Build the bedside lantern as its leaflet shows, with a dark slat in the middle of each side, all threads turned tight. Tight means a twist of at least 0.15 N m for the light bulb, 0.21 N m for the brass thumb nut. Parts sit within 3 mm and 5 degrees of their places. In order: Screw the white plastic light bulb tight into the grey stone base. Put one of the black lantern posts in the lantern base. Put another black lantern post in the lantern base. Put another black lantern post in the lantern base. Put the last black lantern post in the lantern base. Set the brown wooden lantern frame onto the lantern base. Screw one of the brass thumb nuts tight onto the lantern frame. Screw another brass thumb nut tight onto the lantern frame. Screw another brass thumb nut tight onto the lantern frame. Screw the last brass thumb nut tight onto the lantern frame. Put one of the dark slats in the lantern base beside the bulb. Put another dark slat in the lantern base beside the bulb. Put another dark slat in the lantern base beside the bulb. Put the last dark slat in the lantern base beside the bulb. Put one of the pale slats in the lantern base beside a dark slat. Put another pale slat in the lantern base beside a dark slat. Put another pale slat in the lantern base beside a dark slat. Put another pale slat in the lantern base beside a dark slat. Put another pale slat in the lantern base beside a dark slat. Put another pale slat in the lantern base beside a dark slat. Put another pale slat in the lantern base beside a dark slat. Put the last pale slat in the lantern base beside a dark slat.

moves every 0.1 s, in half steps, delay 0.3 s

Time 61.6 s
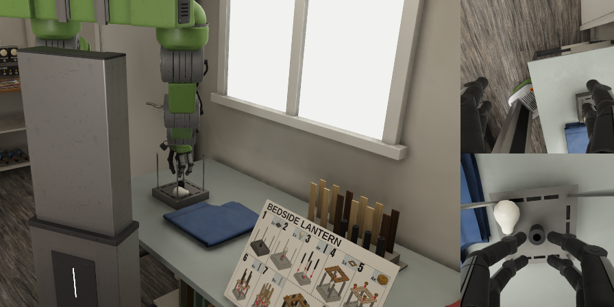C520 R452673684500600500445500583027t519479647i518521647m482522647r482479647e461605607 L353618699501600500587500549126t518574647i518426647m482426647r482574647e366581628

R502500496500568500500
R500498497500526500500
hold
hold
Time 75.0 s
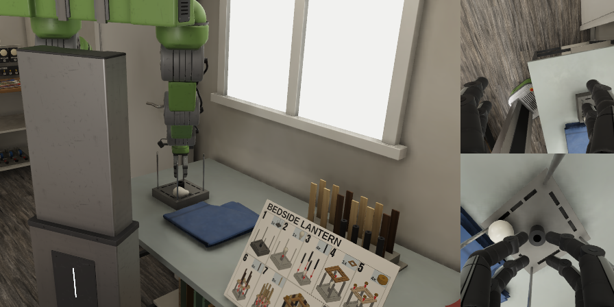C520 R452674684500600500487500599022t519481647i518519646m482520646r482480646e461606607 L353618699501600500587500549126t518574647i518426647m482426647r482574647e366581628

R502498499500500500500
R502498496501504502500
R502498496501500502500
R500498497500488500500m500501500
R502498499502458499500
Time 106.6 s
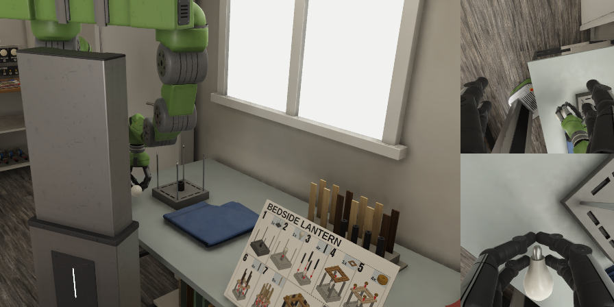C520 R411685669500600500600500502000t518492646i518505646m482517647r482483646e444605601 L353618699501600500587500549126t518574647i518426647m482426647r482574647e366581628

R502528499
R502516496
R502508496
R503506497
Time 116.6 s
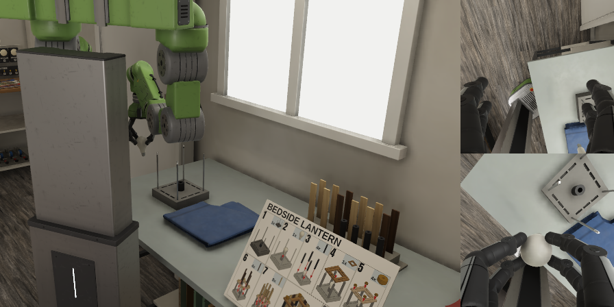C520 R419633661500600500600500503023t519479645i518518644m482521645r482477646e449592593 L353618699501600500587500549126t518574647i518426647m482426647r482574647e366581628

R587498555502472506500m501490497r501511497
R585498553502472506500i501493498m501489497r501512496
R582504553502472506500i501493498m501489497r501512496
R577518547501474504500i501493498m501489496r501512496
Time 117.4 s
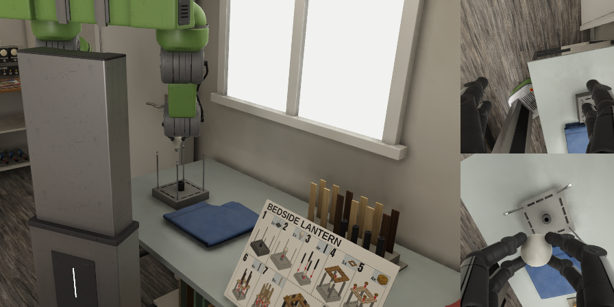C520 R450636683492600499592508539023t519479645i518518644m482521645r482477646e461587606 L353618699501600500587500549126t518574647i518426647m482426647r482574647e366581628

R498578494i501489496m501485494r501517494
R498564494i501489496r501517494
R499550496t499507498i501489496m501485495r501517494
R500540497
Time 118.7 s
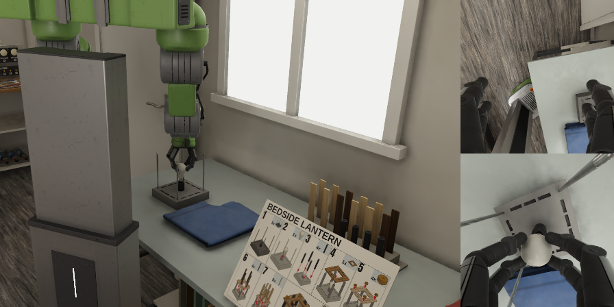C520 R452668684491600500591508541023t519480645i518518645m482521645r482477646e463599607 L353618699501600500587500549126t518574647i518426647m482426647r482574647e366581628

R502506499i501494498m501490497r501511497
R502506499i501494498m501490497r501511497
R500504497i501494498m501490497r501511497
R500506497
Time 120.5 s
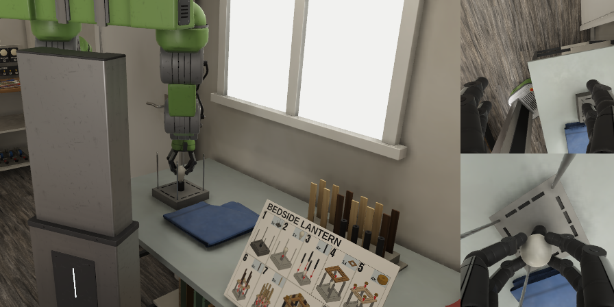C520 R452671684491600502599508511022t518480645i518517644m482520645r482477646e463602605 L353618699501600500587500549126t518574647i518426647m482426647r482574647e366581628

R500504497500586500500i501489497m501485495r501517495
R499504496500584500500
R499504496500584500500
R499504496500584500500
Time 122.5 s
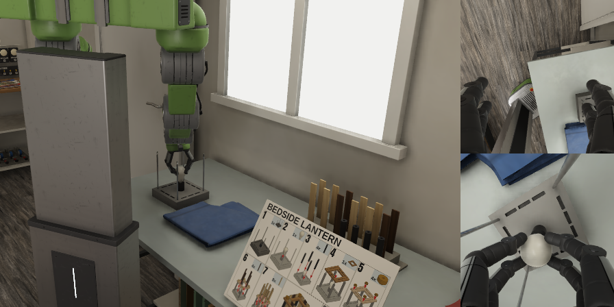C520 R452672684508600499402508480022t518480645i518517644m482520645r482477645e458604608 L353618699501600500587500549126t518574647i518426647m482426647r482574647e366581628

R501504502498584501500
R503504500498584501500
R503504500501584502500
R503504500501586502500
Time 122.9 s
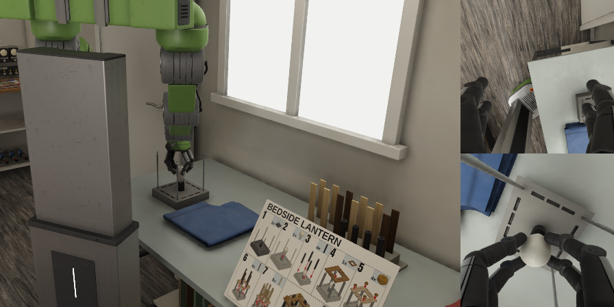C520 R451672684506600494410508542022t518479645i518517644m482519645r482477645e459603611 L353618699501600500587500549126t518574647i518426647m482426647r482574647e366581628

R503504500500586500500
R503504500500584500500
R503504497500578500500
R503502497500550500500t500508497i501491497m501487495r501517494
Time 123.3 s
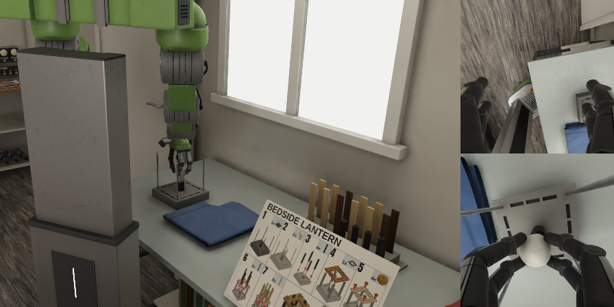C520 R452672684500600492458508591022t518479645i518517644m482519645r482477645e460602613 L353618699501600500587500549126t518574647i518426647m482426647r482574647e366581628

Ri501491497m501486495r501518494
R500504497501504502500
hold
R500502497t499508498i501491497m501487496r501517495
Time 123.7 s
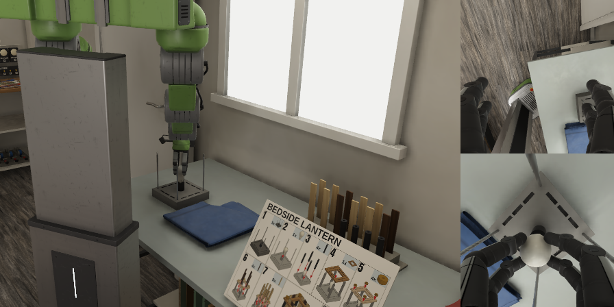C520 R452672685497600492501508600022t518479645i518517644m482520645r482477645e461603613 L353618699501600500587500549126t518574647i518426647m482426647r482574647e366581628

R502498499i501491497m501486496r501518495
Ri501491497m501486495r501518494
R502500499
hold
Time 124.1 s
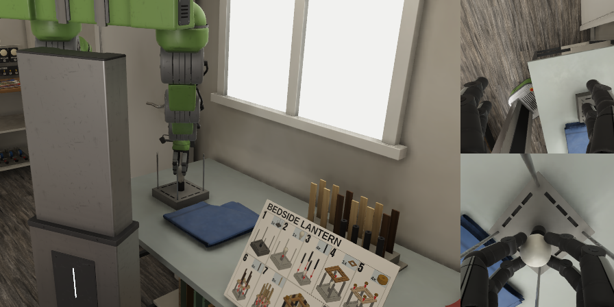C520 R452672685496600493502508600022t519479645i518517644m482520645r482477645e461603612 L353618699501600500587500549126t518574647i518426647m482426647r482574647e366581628

Rt500507498i501492497m501488496r501515495
R500502497500498500500t500503499i500497499m500495498r500507498
R500504497502496499500t500499500i500501500m500501500r500499500
R500504497503500497500r500499500
R500502494504506499500t500498500i500502500m500502500r500499500
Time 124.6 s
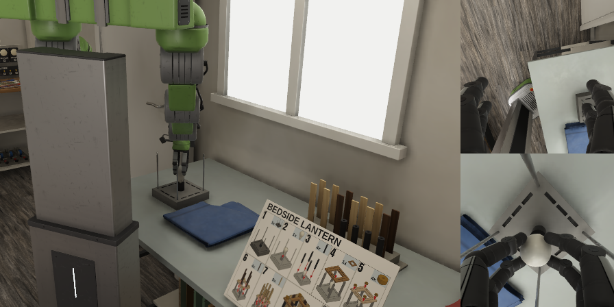C520 R452672685496600492502508600022t519479645i518517644m482520645r482477646e461603613 L353618699501600500587500549126t518574647i518426647m482426647r482574647e366581628

R502502493509502498500t500498500i500503500m500502500r500499500
R502500490512492495500t500497500i500503500m500503500r500498500
R501500492510458497500i500503500
R500500494504418499500t500499500r500499500
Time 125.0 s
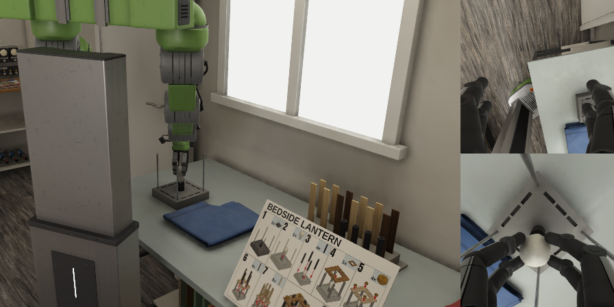C520 R452672685497600494503506600025t519477645i518518644m482521645r482474646e461604611 L353618699501600500587500549126t518574647i518426647m482426647r482574647e366581628

R502498496502396499500r500501500
R503498497500390500500t500501500i500499500
R502500499500390500500
R502498499500390500500
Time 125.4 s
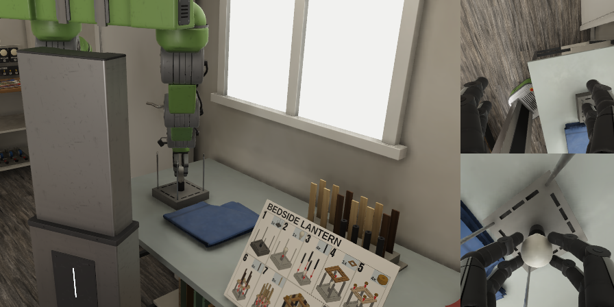C520 R452672684500600500472500596032t519475645i518522645m482524645r482473646e461608607 L353618699501600500587500549126t518574647i518426647m482426647r482574647e366581628

R502498496500392500500
R502498496500392500500
R502500496502390499500i500498500
R502498499502390499500
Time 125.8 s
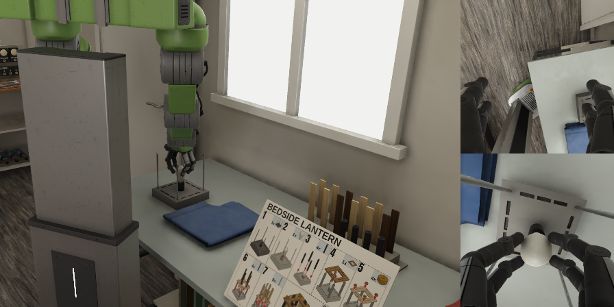C520 R452672684500600500410500544031t519475645i518522645m482524645r482474646e461607607 L353618699501600500587500549126t518574647i518426647m482426647r482574647e366581628

R500498497500390500500
R500498497500390500500
R503500497500390500500
R502498499500390500500i500498499
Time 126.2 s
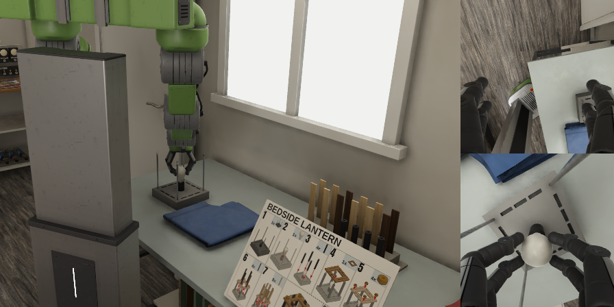C520 R452672684500600500407500464031t519476645i518522645m482524645r482474646e461606607 L353618699501600500587500549126t518574647i518426647m482426647r482574647e366581628

R502498499500390500500i500497499
R502498499503390500500
R500498497503390500500
R500498497500390500500
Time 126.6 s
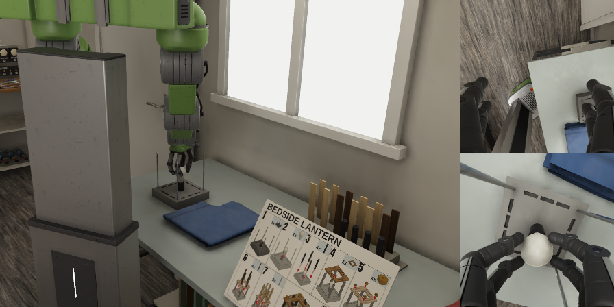C520 R452672684500600500473500404031t519476645i518522645m482524645r482474646e461604607 L353618699501600500587500549126t518574647i518426647m482426647r482574647e366581628

R502498499500390500500i500496499
R502498499500390500500
R500500497502390499500
R500500497502390499500
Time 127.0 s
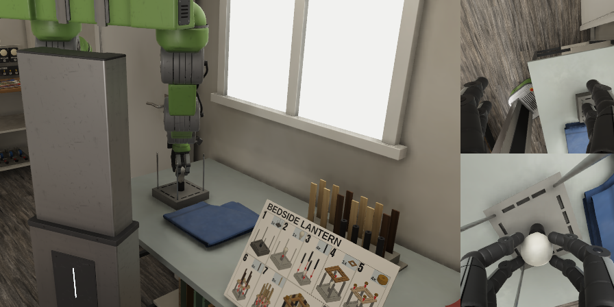C520 R452672684500600500544500410031t519476645i518522645m482524645r482474646e461604607 L353618699501600500587500549126t518574647i518426647m482426647r482574647e366581628

R499500496500390500500i500496499
R500498497500390500500t500499501i500502501m500501501r500500501
R500498497500390500500t500502502i500503502m500498502r500503501
R500498497500394500500t500502501m500497501
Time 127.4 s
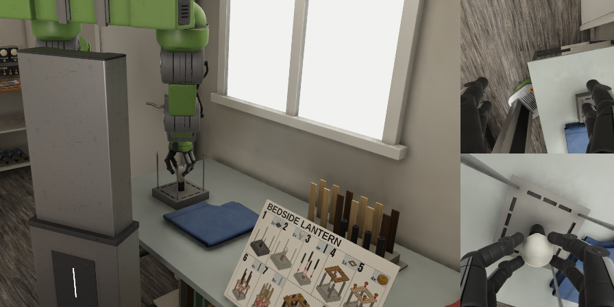C520 R452672684500600500596500471030t519476645i518521645m482524645r482474646e461602607 L353618699501600500587500549126t518574647i518426647m482426647r482574647e366581628

R500498497500426500500t500501500m500499500r500501500
R502498496500468500500t500503499i500494499m500495499r500505499
R502500496500490500500t500506498i500488497m500489497r500510497
R502500499500500500500t500510496i500482494m500483494r500516494
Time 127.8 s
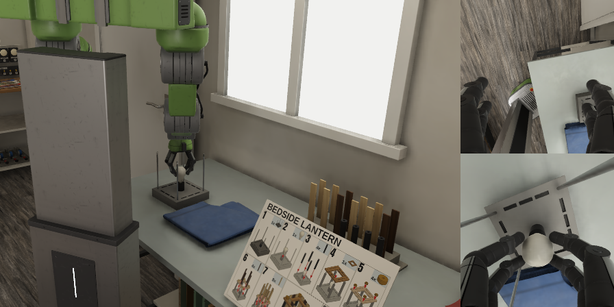C520 R452672684500600500586500550032t519477647i518524646m482524647r482475647e461600607 L353618699501600500587500549126t518574647i518426647m482426647r482574647e366581628

R500498497500536500500t500505498i500490497m500491497r500509497
R500498497501580502500t499503499i500493498m500494498r500507498
R500498497501602502500m500493498
R500498497500608500500t500505499i500490497m500491497r500509498
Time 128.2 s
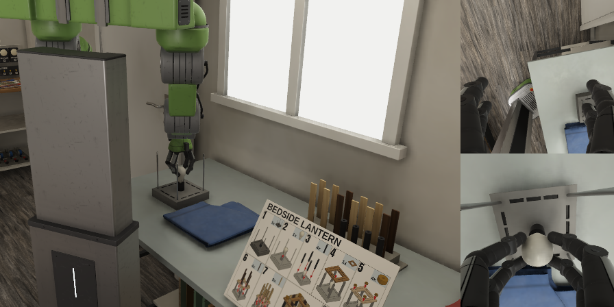C520 R452672684500600500580500560026t519479645i518521646m482521646r482479646e461600607 L353618699501600500587500549126t518574647i518426647m482426647r482574647e366581628

R500498497500610500500t500507498i500488496m500488496r500511497
R500498497500610500500t500508498
R500498497501610502500t500507498
R500498497501608502500t500506498m500489497r500510497
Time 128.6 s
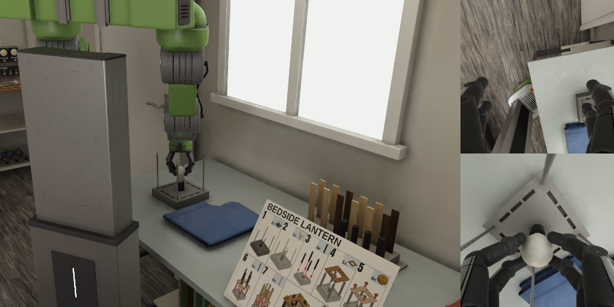C520 R452673684500600500600500499027t518479646i518521646m482522646r482479646e461602607 L353618699501600500587500549126t518574647i518426647m482426647r482574647e366581628

R500498497500608500500t500505498i500490497m500490497r500509497
R500498497498610501500m500491497r500508497
R500498497500610500500i500491497
R500498497500610500500
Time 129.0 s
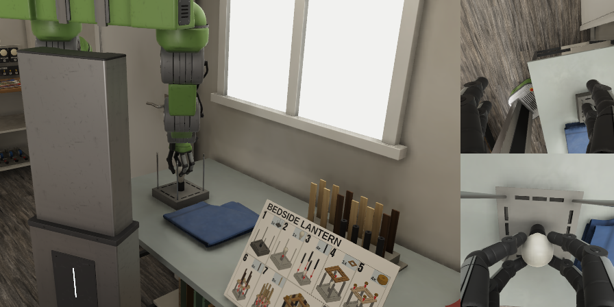C520 R452673684500600501559501419026t519479646i518521646m482521646r482479646e461604607 L353618699501600500587500549126t518574647i518426647m482426647r482574647e366581628

R500498497500610500500i500489497m500490497r500510497
R500498497500610500500t500507498m500489497r500511497
R500498497501608502500i500488496m500489496
R500498497501608502500
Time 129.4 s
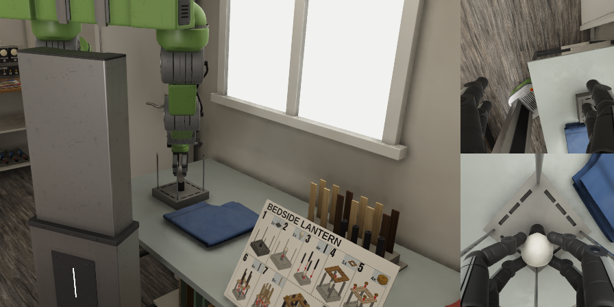C520 R452673684500600500481500402026t519479646i518521646m482521646r482478646e461605607 L353618699501600500587500549126t518574647i518426647m482426647r482574647e366581628

R502498499500610500500
R502498499498610501500i500490497m500491497
R500498497500608500500
R500498497500608500500
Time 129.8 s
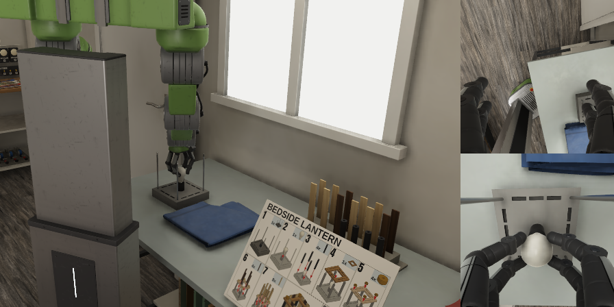C520 R452673684500600501421500439026t519479646i518521646m482521646r482478646e461606606 L353618699501600500587500549126t518574647i518426647m482426647r482574647e366581628

R500498497501610502500
R502498496501610502500
R502498496500610500500
R500498497500610500500
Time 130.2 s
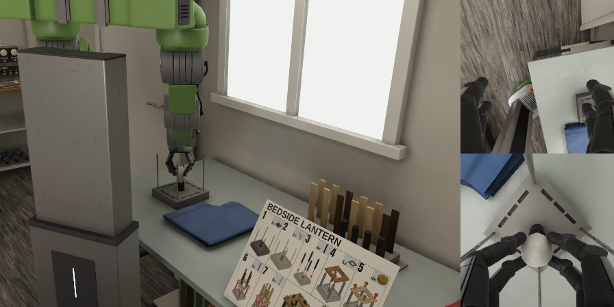C520 R452673684500600500403500526026t519479646i518521646m482521646r482478646e461607607 L353618699501600500587500549126t518574647i518426647m482426647r482574647e366581628

R500498497501608502500t499506498i500490497r500509497
R500498497501608502500
R500498497500610500500
R500498497500608500500
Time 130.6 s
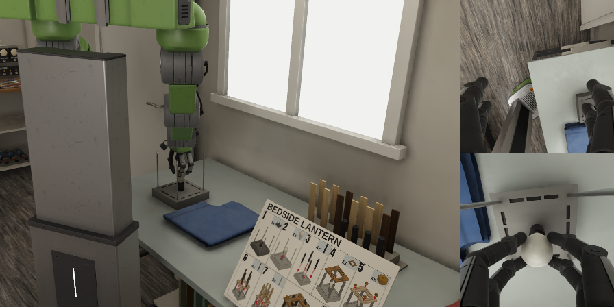C520 R452673684501600500445500584026t519479646i518521646m482521646r482479646e461608607 L353618699501600500587500549126t518574647i518426647m482426647r482574647e366581628

R500498497501574502500
R500498497501530502500
hold
hold
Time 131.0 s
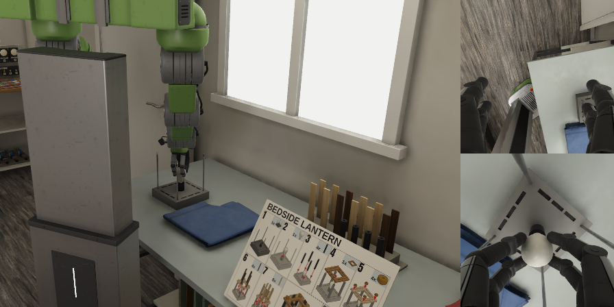C520 R452673684500600500523500597026t518479646i518521646m482521646r482479646e461608607 L353618699501600500587500549126t518574647i518426647m482426647r482574647e366581628

R500498497500498500500t500504499i500494498m500494498r500506498
R500498497500496500500t500501500i500499500m500499500r500501500
R500498497500500500500t500499500i500501500m500501500r500499500
R500498497500504500500t500498500i500501500m500501500r500499500
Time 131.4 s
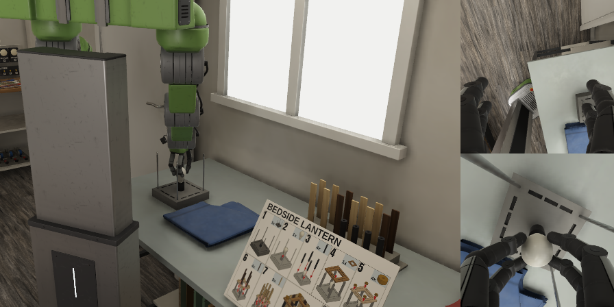C520 R452673684500600500535500594026t518479646i518521646m482521646r482479646e461608607 L353618699501600500587500549126t518574647i518426647m482426647r482574647e366581628

R500498497500502500500t500498500i500502500m500502500r500498500
R500498497500488500500t500497500i500502500m500502500r500497500
R500498497500450500500i500503500m500503500r500497500
R502500496502412499500
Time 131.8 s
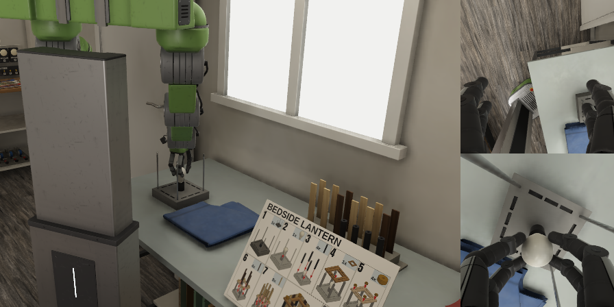C520 R452673684500600500536500593029t519477646i518523646m482523646r482477646e461608607 L353618699501600500587500549126t518574647i518426647m482426647r482574647e366581628

R503500497502394499500
R503498497500392500500t500499500i500502500m500501500r500499500
R502498496500392500500t500498500m500501500r500499500
R500498497500392500500i500502500m500501500
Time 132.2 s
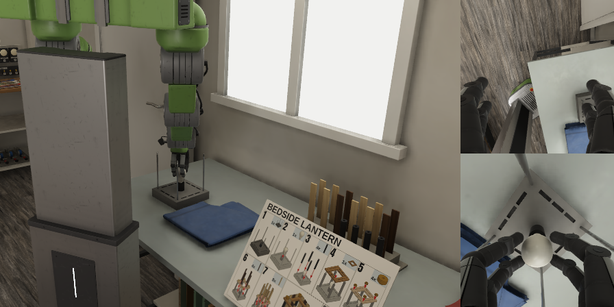C520 R452673684500600500501500600035t519475646i518525646m482526646r482474646e461608607 L353618699501600500587500549126t518574647i518426647m482426647r482574647e366581628

R502498499500390500500m500501500r500499500
R502498499500390500500
R500498497500390500500
R502500496500392500500
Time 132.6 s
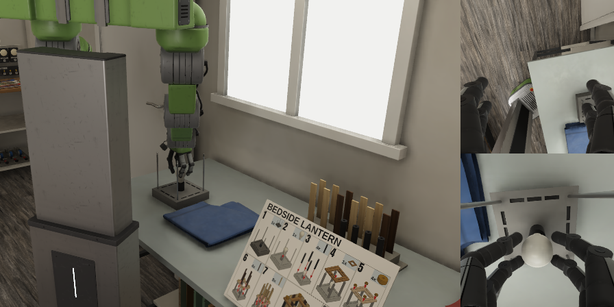C520 R452673684500600500428500569038t519473646i518527646m482527646r482473646e461607607 L353618699501600500587500549126t518574647i518426647m482426647r482574647e366581628

R502498496502392499500
R502498496502392499500
R500498497500390500500
R500500497500390500500
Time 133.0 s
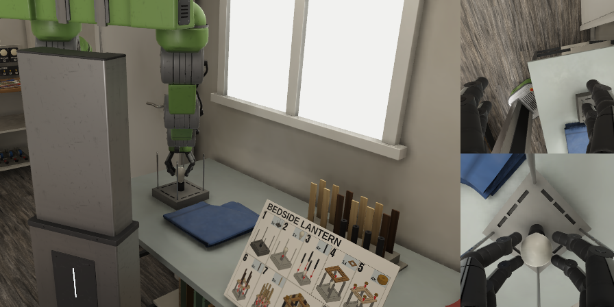C520 R452673684500600500401500484040t519473646i518528646m482527646r482473646e461607607 L353618699501600500587500549126t518574647i518426647m482426647r482574647e366581628

R502498499500392500500
R503498497500392500500
R502498499500390500500
R500498497502390499500
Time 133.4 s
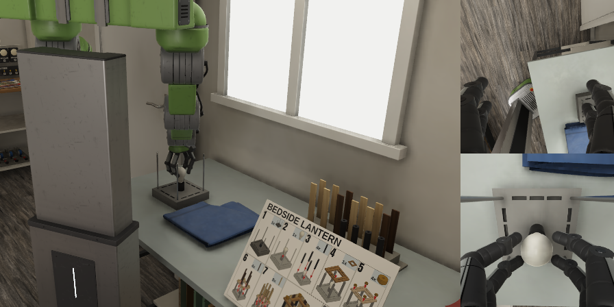C520 R452673684500600500436500423040t519473646i518528646m482527646r482473646e461606607 L353618699501600500587500549126t518574647i518426647m482426647r482574647e366581628

R500496497502390499500
R502498496500392500500
R502500496500392500500
R502500496500390500500
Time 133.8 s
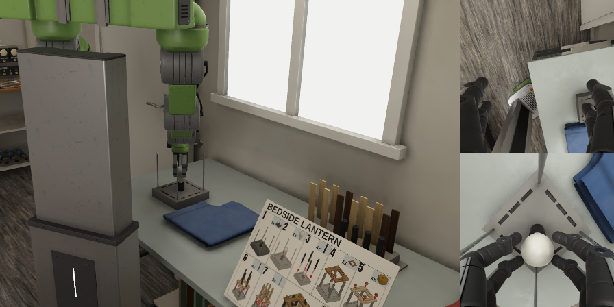C520 R452673684500600500523500403040t519473646i518528646m482527646r482473646e461604607 L353618699501600500587500549126t518574647i518426647m482426647r482574647e366581628

R502498499500390500500
R502498499500392500500
R500498497501392502500
R500498497501390502500t500501500i500498500m500498500r500502500
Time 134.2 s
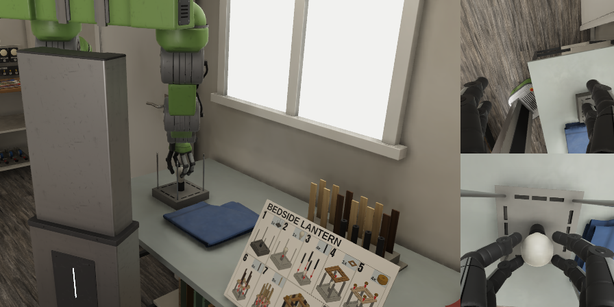C520 R452673684500600500587500451040t519473646i518528646m482527646r482473646e461603607 L353618699501600500587500549126t518574647i518426647m482426647r482574647e366581628

R502498496500390500500t500504500i500495500m500496500r500504500
R503498497500398500500m500496500
R500498497500436500500t500504500i500495500m500496500r500504500
R500498497500474500500t500500501i500499500m500499500r500501500
